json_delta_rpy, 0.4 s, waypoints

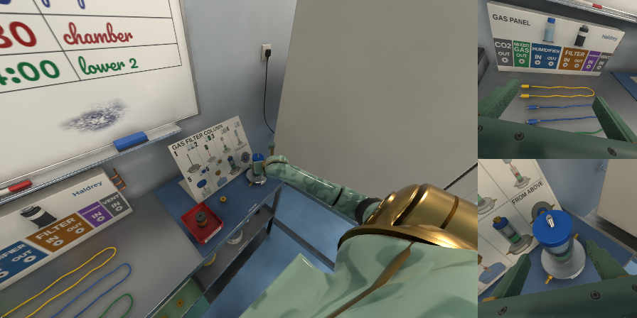R 505 -474 148, 70 -34 -63, -43 -90 1, 82. L 359 409 212, 94 -12 -31, -12 -99 0, 110. Base. Head -37 40. Camera 116 -51 658, 61 -46 -64, -60 -80 0

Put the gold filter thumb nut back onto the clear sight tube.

{"right": {"position": {"x": -15.7, "y": 94.1, "z": -18.5}, "rotation": {"roll": 5.7, "pitch": 20.9, "yaw": 15.3}}, "left": {"position": {"x": 0.2, "y": -0.2, "z": 0.0}}, "base": {"forward": 0.1, "left": 0.0, "turn_left": 0.0}}
